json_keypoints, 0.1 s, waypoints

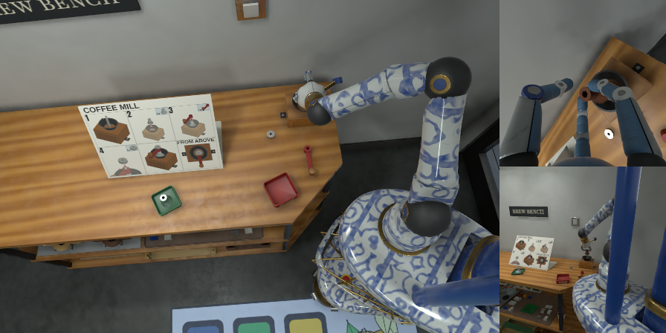R 556 -241 177, 45 -58 -68, -42 53 -74, 26, tips 0 -25 147, 16 9 148, -17 9 148. Base. Camera 270 402 1294, 24 -26 -94, -83 -56 -6
{"arm": {"points": [501.3, -171.2, 257.8, 565.6, -253.0, 193.7, 546.1, -228.9, 159.9], "thumb": [0.0, -25.4, 146.7], "index": [15.9, 8.9, 147.9], "middle": [-16.7, 9.1, 147.8]}, "base": [0.0, 0.0, 0.000]}

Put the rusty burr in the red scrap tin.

{"arm": {"points": [501.1, -171.4, 273.6, 562.0, -248.9, 203.6, 548.7, -233.0, 181.1], "thumb": [0.0, -25.2, 146.1], "index": [6.3, 6.6, 144.2], "middle": [-7.7, 6.2, 144.1]}, "base": [0.0, 0.2, 0.001]}
